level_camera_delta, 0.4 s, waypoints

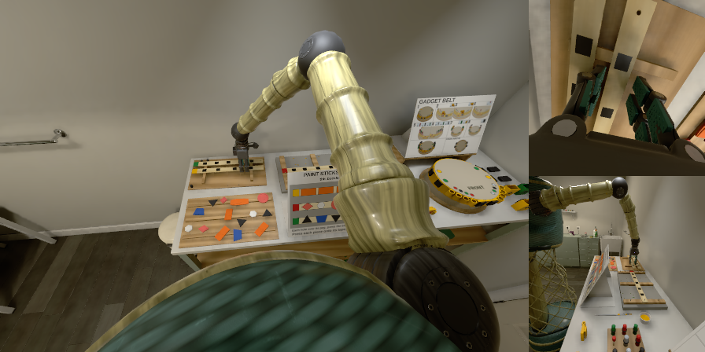R -112 773 727, 0 100 -1, 7 -1 -100, 44. Base. Head -27 50. Camera 818, 0 76 65, 100 0 0

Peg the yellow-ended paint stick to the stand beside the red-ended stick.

R500514499501499500478
